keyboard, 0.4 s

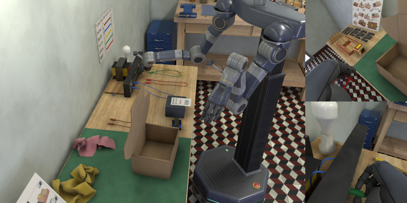R -98 1058 1872, -41 90 10, 23 0 97, 4, tips 13 34 105, 18 60 108, 7 45 63, -10 43 56, -22 42 51. L 232 784 1042, -18 98 11, 50 0 87, 96, tips 15 12 123, 21 -106 124, 4 -106 125, -13 -107 122, -28 -104 102. Base. Camera 1089, -1 57 82, 100 1 0

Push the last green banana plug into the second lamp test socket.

R> d16 r20 w1 q3 z6 thumb 4 -2 1 index 0 4 0 middle -1 -1 8 ring 0 -3 6 little 1 -2 5 B 0 0 -0.1
